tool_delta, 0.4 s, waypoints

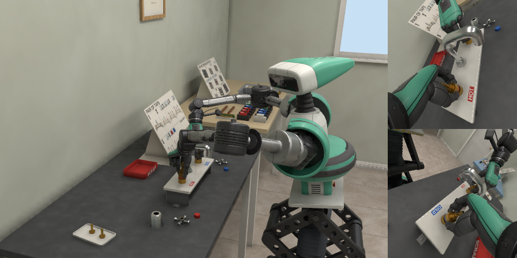R 36 702 1687, 0 100 -1, 0 -1 -100, 21, tips 16 29 124, 24 65 125, 5 65 125, -10 43 56, -22 42 51. L -27 702 1486, 0 100 0, 35 0 -93, 20, tips 16 -30 124, 23 -64 125, 6 -67 125, -10 -43 56, -22 -42 51. Base. Camera 812, 1 33 94, 100 -2 0

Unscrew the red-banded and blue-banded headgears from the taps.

R500501500501501431485t502525491i498487495m501489495r500500500l501500500 L498498501500500431485t500472488i498513496m500516494r500500500l500500500 B500500500
